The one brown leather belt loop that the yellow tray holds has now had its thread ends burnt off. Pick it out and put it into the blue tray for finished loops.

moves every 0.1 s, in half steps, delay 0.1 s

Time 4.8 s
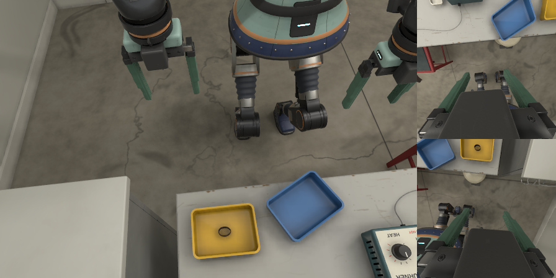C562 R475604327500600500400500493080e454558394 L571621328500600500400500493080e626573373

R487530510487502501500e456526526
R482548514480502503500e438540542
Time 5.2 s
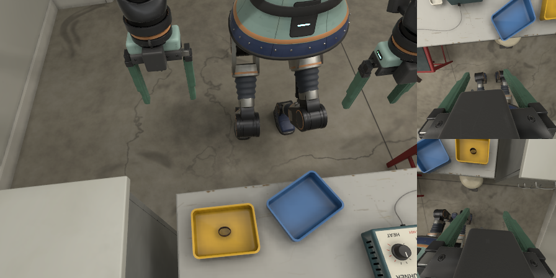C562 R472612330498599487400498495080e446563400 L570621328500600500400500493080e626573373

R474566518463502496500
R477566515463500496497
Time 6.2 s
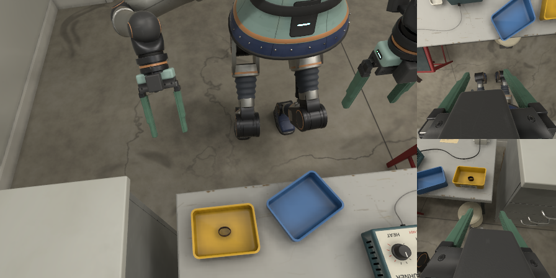C562 R467643325513571431401507488059e429632422 L570620328500600500400500493080e626572373

R520514454498498499500e482434474
R517508462e489440468
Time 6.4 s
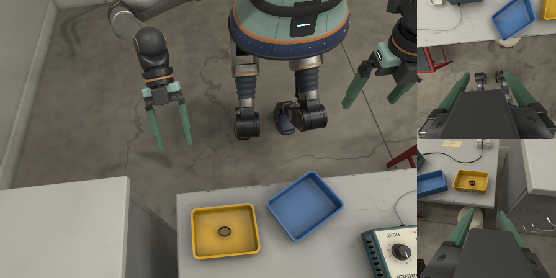C562 R470646319514570430401506487058e428629420 L570621328500600500400500493080e626573373

R515508463503500499500e503480460
R513508460504500500496e519530447
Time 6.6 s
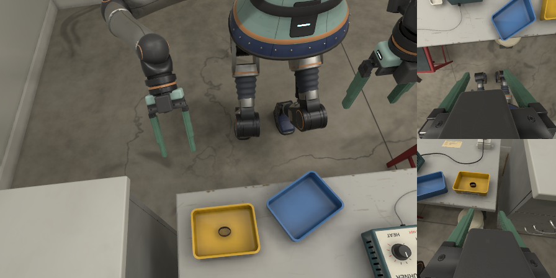C562 R472647315514570430401507486058e427622417 L571621328500600500400500493080e626573373

R523510451508500501500e537560422
R532510441512500503500e552562406
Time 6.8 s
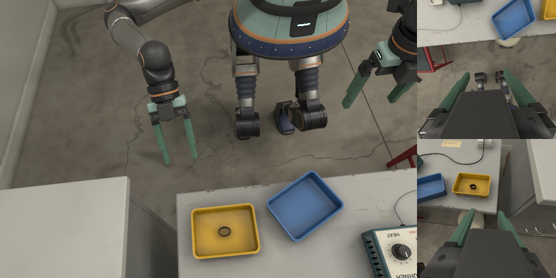C562 R474648311515572432401507486054e428625411 L570621328500600500400500493080e626572373

R536510435513500505496
R542512426517500507500
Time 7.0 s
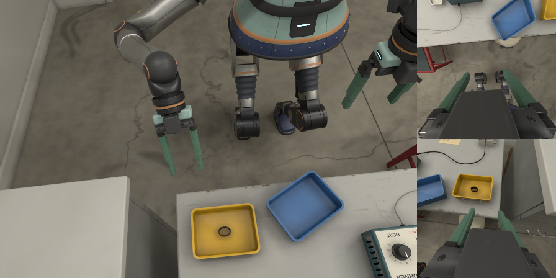C562 R478649304514575435401507486051e434632401 L570620328500600500400500493080e626573373

R548516416519502505500
R552520411520502508500
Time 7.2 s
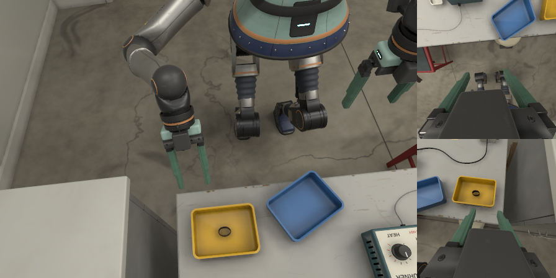C562 R483650295512580441401505487050e442635389 L570620328500600500400500493080e626573373

R547524419518502509500
R536530437512504507500
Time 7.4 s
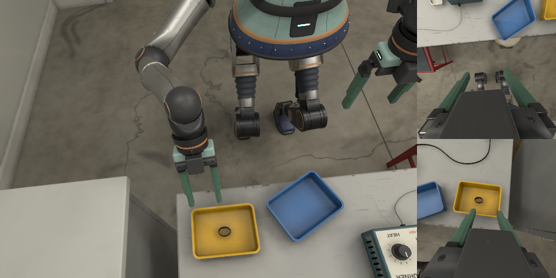C562 R489653285509584447401503487050e452634377 L570621328500600500400500493080e626573373

R525534454507504505500
R511530472
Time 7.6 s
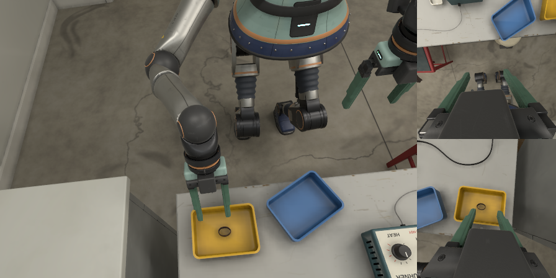C562 R492656279506587451401501489050e460631370 L571621328500600500400500493080e626573373

R501522487
R499512497498500499500
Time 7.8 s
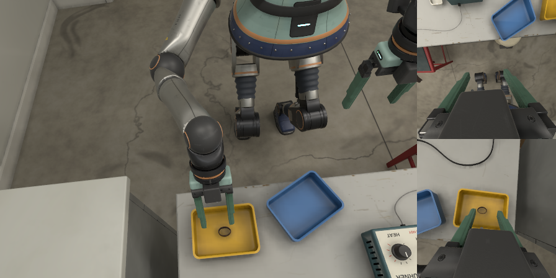C562 R493658277505587451401500489050e464631368 L571621328500600500400500493080e626573373

R500504500
hold
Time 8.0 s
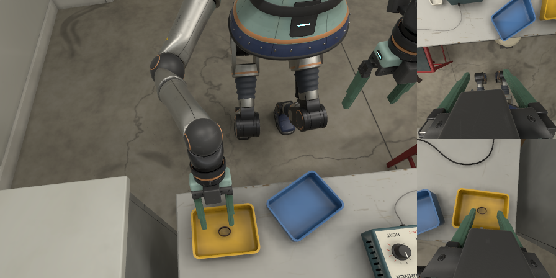C562 R493660276506587451401500489050e464632368 L570621328500600500400500493080e626573373

hold
R504510495
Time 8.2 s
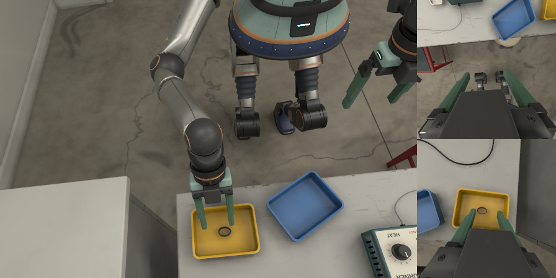C562 R493660277506587451401500489050e463632368 L570621328500600500400500493080e626573373

R507520492
R513534488e507504498
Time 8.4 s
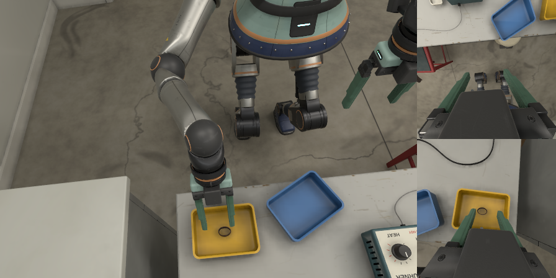C562 R494661276506587451401500489050e464632368 L570621328500600500400500493080e626573373

R514542486
R511542489
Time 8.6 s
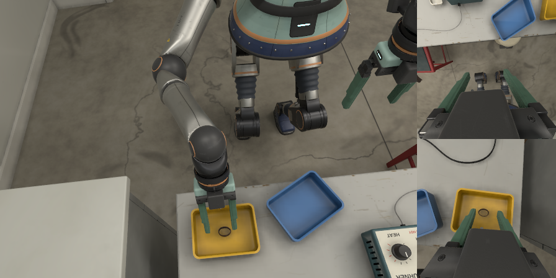C562 R495666275506587451401500489050e465633368 L570621328500600500400500493080e626573373

R507536494
R503526497
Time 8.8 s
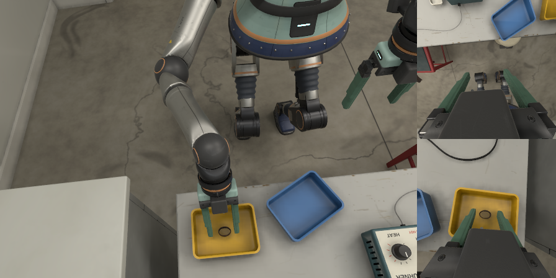C562 R496670274506587451401500489050e466634367 L570621328500600500400500493080e626573373

R501516498
hold
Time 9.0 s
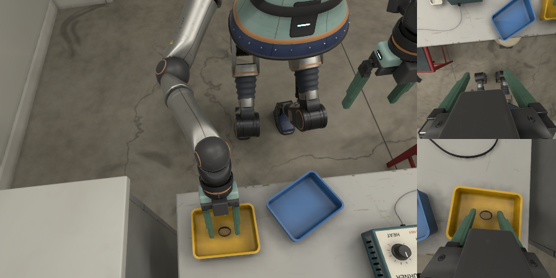C562 R497672273506587451401500489050e466635367 L570621328500600500400500493080e626573373

hold
R502500501499500502476
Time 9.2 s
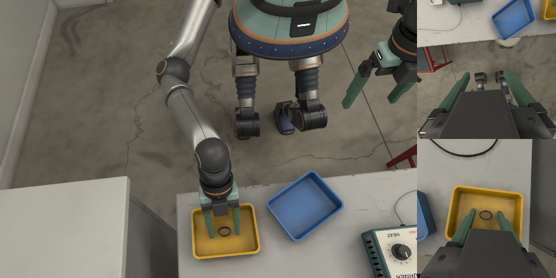C562 R497673273506587451401500489050e467635368 L570621328500600500400500493080e626573373

hold
R500500500
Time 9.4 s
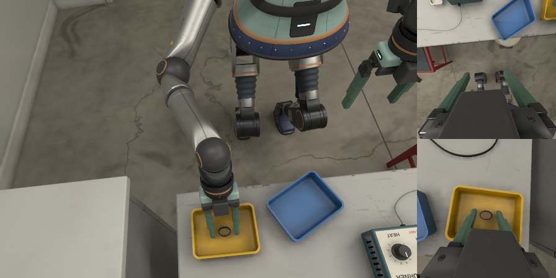C562 R497673273505587450401499489042e467635368 L570621328500600500400500493080e626573373

hold
hold
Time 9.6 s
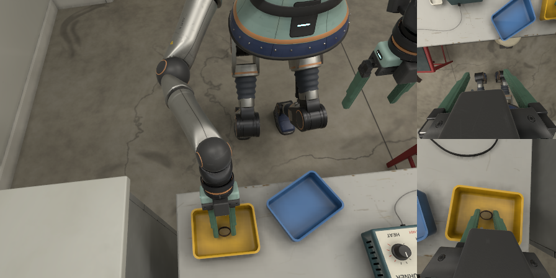C562 R497673273505587450401499489030e467635368 L570621328500600500400500493080e626573373

R500500500501500498494
hold
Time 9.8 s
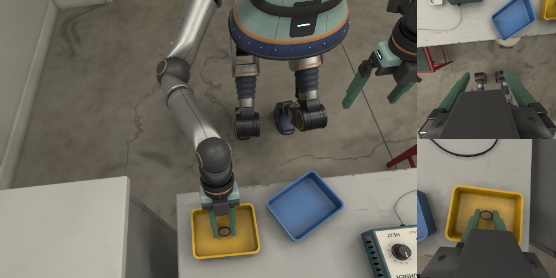C562 R497673273505587450401500489030e467635368 L570621328500600500400500493080e626573373

hold
R500488500
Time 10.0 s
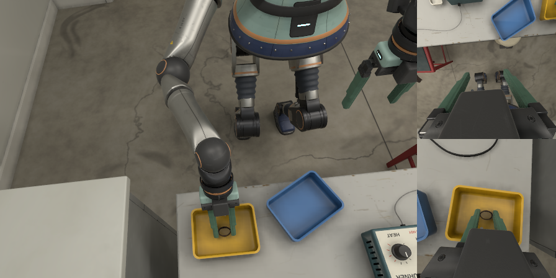C562 R497673273506587451401500489030e467635368 L570621328500600500400500493080e626573373

R500474500
R504454501
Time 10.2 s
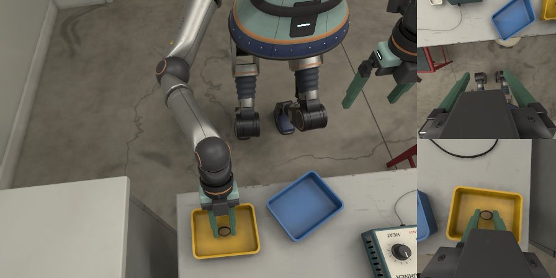C562 R497671273506587451401500489030e466635367 L570621328500600500400500493080e626573373

R511438504
R538432513
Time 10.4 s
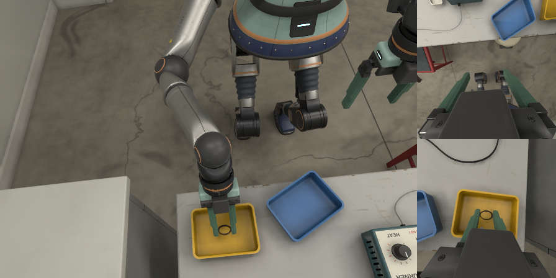C562 R497666273506587450401500489030e466633367 L570621328500600500400500493080e626573373

R567440522
R586466527499500502500e534500485
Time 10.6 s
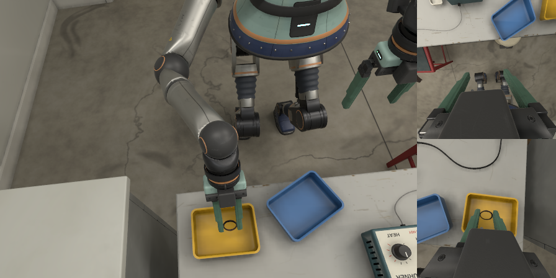C562 R502658275506587450401500489030e467630365 L570621328500600500400500493080e626573373

R593490530
R600500530
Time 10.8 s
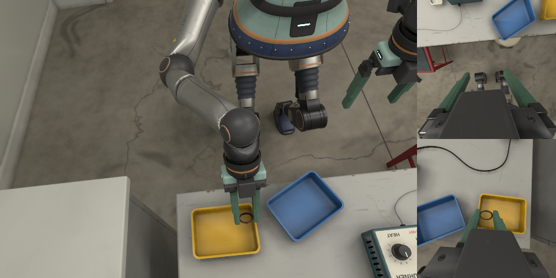C562 R512655279505586450401500489030e470629364 L570620328500600500400500493080e626573373

R600502530
R599506532
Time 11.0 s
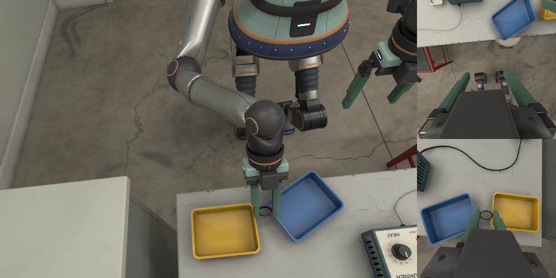C562 R523655282505587450401500489030e475630362 L570621328500600500400500493080e626573373

R593510530
R579512524e538498491
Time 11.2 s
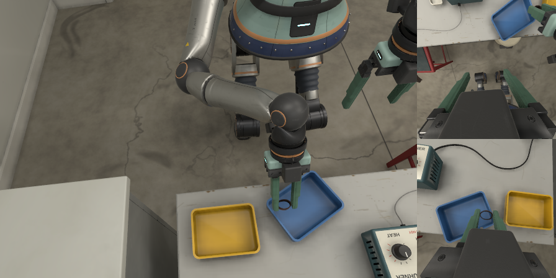C562 R531656285505587450401500489030e480631361 L570621328500600500400500493080e626573373

R560516517
R541516512
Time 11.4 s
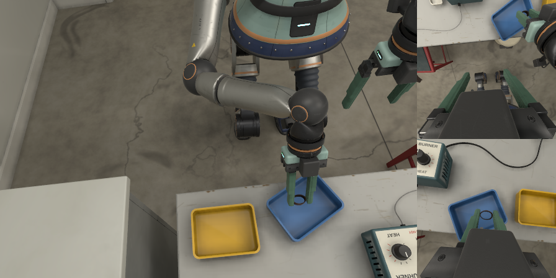C562 R542658288505587450401500489030e485630360 L571621328500600500400500493080e626573373

R523514507
R511506504
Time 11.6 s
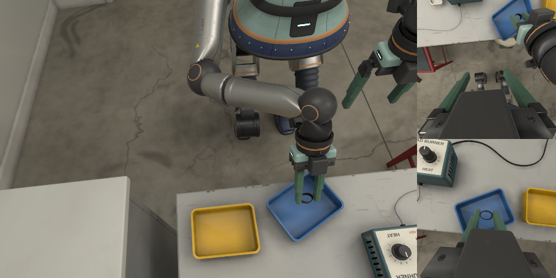C562 R545659289505587450401500489030e488631359 L570621328500600500400500493080e626573373

hold
R500500500
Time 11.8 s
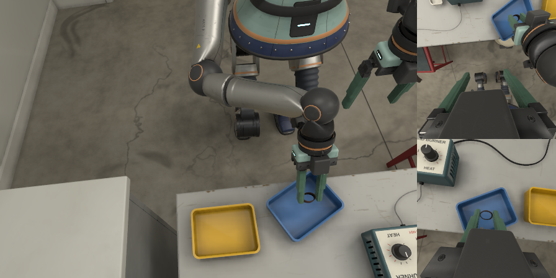C562 R546660290506587450401500489030e488631359 L570621328500600500400500493080e626573373

hold
R498502499
R499510497
R498520495
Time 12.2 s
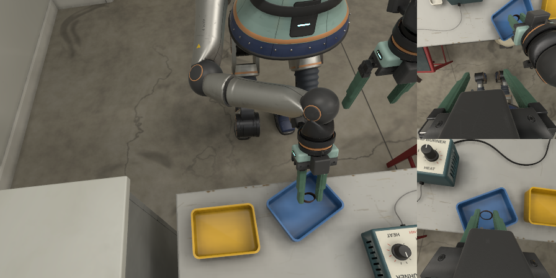C562 R546660290506587450401500489030e488631359 L570621328500600500400500493080e626573373

R496536494
R495546491
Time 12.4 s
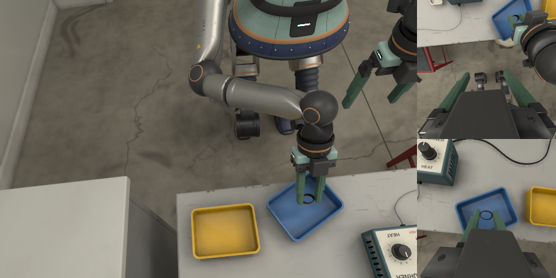C562 R546661289506587450401500489030e488632359 L570621328500600500400500493080e626573373

R496544494
R499534497
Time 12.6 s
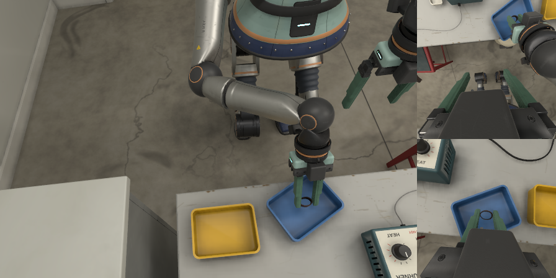C562 R545667288505587451401500489030e488634360 L570621328500600500400500493080e626573373

R501524498
R500516500
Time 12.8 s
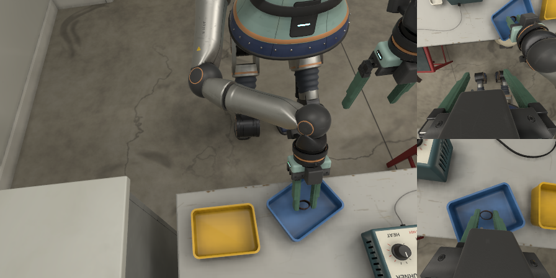C562 R545671288506587450401500489030e488635361 L570621328500600500400500493080e626573373

R500506500
hold
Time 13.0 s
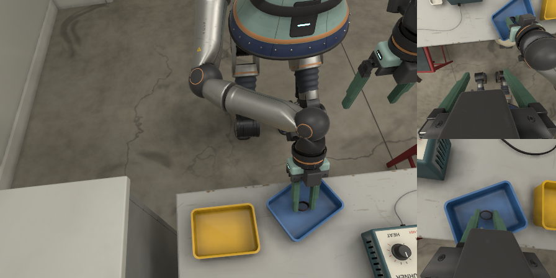C562 R545673288506587451401500489030e488636361 L570621328500600500400500493080e626573373

hold
R500500500500500500510
hold
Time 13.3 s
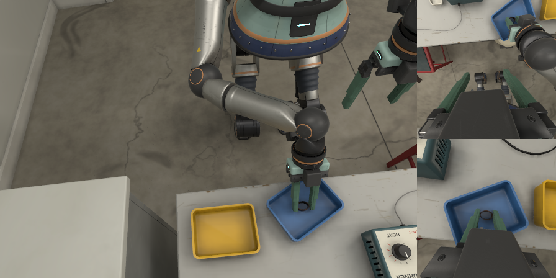C562 R545673288506587450401500489030e487636361 L570621328500600500400500493080e626573373

hold
hold
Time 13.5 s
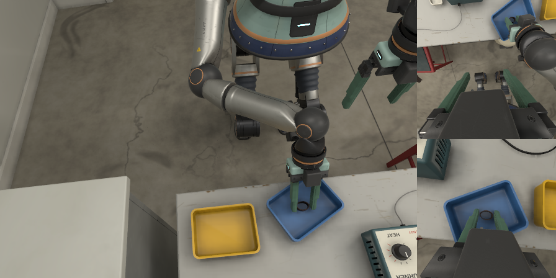C562 R545673288506587450401500489039e487636361 L570621328500600500400500493080e626573373

R500494500
R500486500
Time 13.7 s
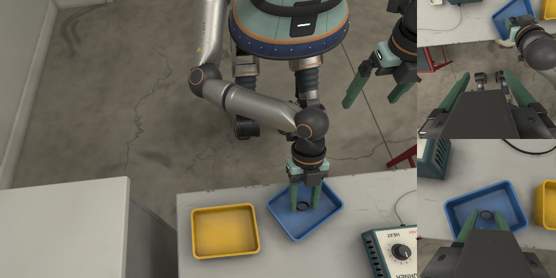C562 R545673288506587450401500489040e487636361 L570621328500600500400500493080e626573373

R500468500
R498448499
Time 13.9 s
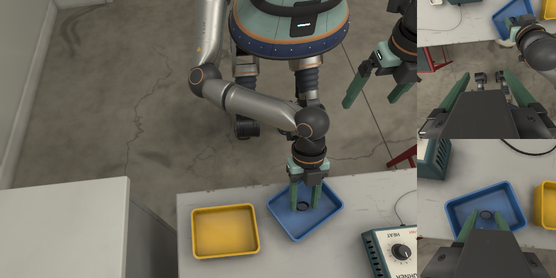C562 R545672288506587450401500489040e487635361 L570621328500600500400500493080e626573373

R487434501500500500523e495476491
R468428505e481478495
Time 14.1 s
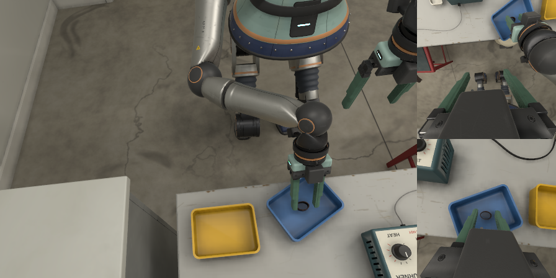C562 R545666288506587450401500489040e487633360 L570621328500600500400500493080e626573373

R457432507500500500539
R452440507
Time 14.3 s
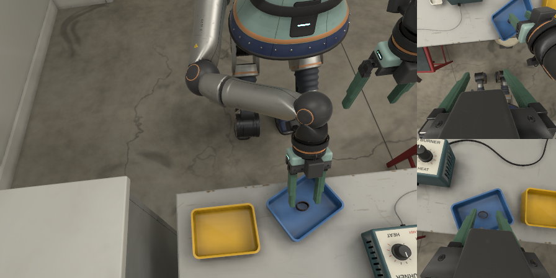C562 R542659288506587450401500489050e485631359 L571621328500600500400500493080e626573373

R461458506
R473474504
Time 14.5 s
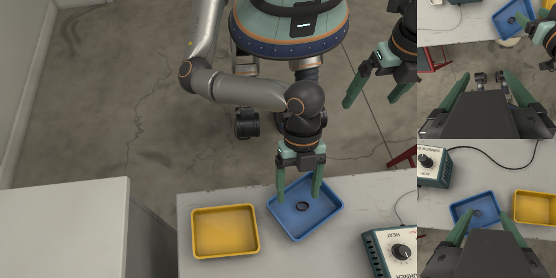C562 R537652289506586450401500489068e481628359 L570621328500600500400500493080e626573373

R484486502
hold
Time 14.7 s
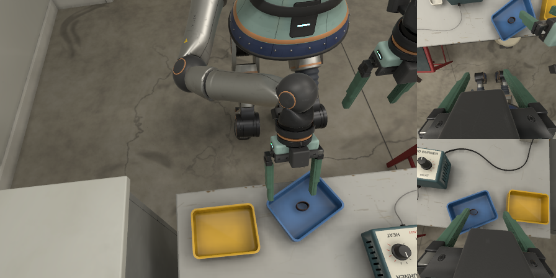C562 R534649289506586450401500489080e479627360 L570621328500600500400500493080e626573373

hold
hold
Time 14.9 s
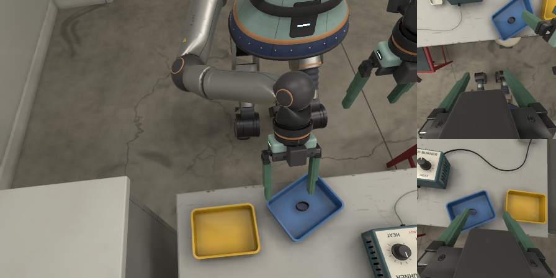C562 R533648290506586450401500489080e479626360 L570621328500600500400500493080e626573373

hold
hold
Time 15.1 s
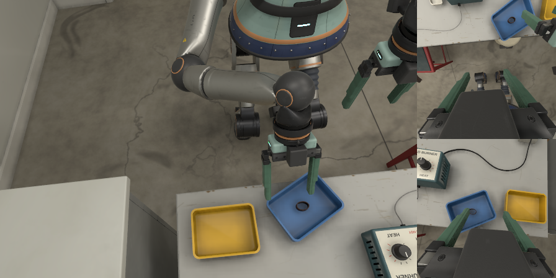C562 R533648290505586450401500489080e479626360 L570621328500600500400500493080e626573373

hold
hold
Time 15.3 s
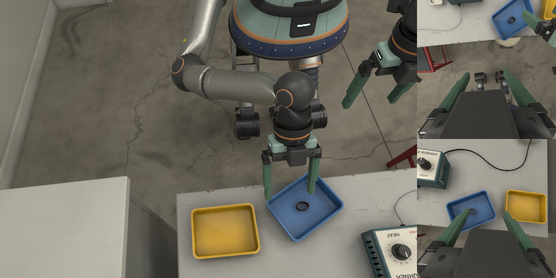C562 R533648290505586450401500489080e479626360 L570621328500600500400500493080e626573373

hold
hold
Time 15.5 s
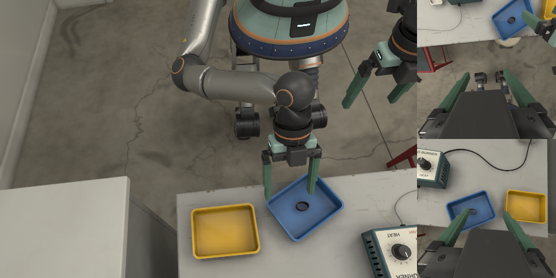C562 R533648289505586450401500489080e479626360 L570621328500600500400500493080e626573373

hold
hold
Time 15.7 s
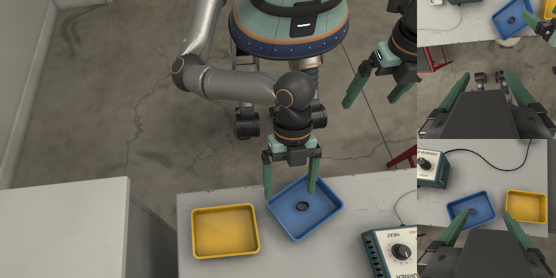C562 R533648289505586450401500489080e479626360 L570621328500600500400500493080e626573373

done
